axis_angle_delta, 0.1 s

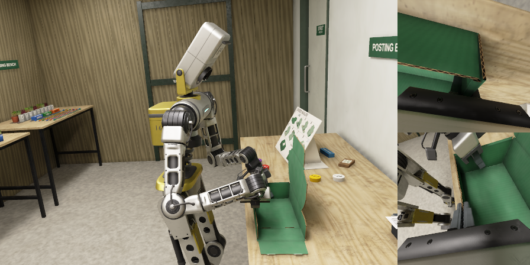R 311 -137 866, -11 71 -70, 99 13 -2, 3. L 369 32 825, 44 6 -89, -13 99 0, 9. Base. Camera 420 -1305 1476, -25 93 -25, 97 24 -8

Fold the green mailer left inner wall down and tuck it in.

right position: 0.1 -0.1 -0.1; rotation: -0.37 0.05 -0.93 0.5; gripper: 0.0
left position: -0.2 -0.1 -0.2; rotation: 0.16 0.77 -0.61 0.6; gripper: 0.0
base: 0.0 0.0 0.0
